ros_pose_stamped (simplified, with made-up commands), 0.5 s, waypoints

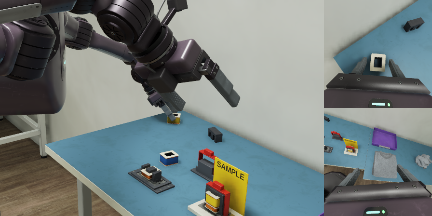R 380 -352 442, 66 18 -73, 57 -75 33, 110. L 526 611 33, 59 -18 -79, -28 -96 0, 65. Base. Camera 180 -1070 709, 16 92 -35, 99 -17 3
right_pose: {position: {x: 0.3801, y: -0.3520, z: 0.4424}, orientation: {x: 0.862, y: 0.351, z: 0.363, w: 0.042}}
right_gripper: {position: 0.1100}
left_pose: {position: {x: 0.5264, y: 0.6111, z: 0.0332}, orientation: {x: 0.935, y: -0.136, z: 0.324, w: 0.047}}
left_gripper: {position: 0.0653}
base: {forward: 0.0000, left: 0.0000, turn_left: 0.000}

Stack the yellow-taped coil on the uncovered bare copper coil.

right_pose: {position: {x: 0.3793, y: -0.3521, z: 0.4426}, orientation: {x: 0.862, y: 0.351, z: 0.364, w: 0.042}}
left_pose: {position: {x: 0.5292, y: 0.6102, z: 0.0282}, orientation: {x: 0.935, y: -0.135, z: 0.324, w: 0.046}}
left_gripper: {position: 0.0382}
